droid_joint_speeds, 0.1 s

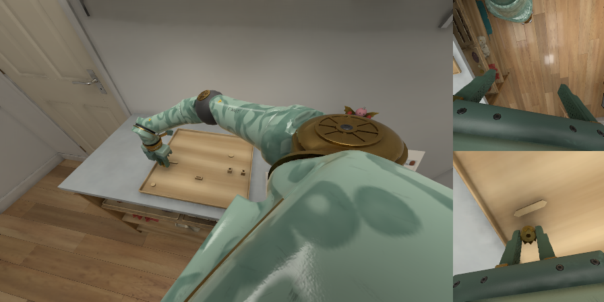R joints 82 24 -109 51 -106 76 82, 580 -247 37, -1 -1 -100, -97 -26 1, 25. L joints 136 61 -109 125 154 -115 99, 350 264 376, 0 0 -100, 0 100 0, 110. Torso joints 386. Base. Head -55 48. Camera 96 -64 601, 38 -55 -74, -82 -57 0

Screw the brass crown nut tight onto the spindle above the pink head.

[0.39, 0.20, -0.04, 0.45, -0.03, 0.30, 0.08, 1.00, 0.00, 0.00, 0.00, 0.00, 0.00, 0.00, 0.00, 0.00, 0.000, 0.000, 0.000, 0.00, 0.00, 0.00]
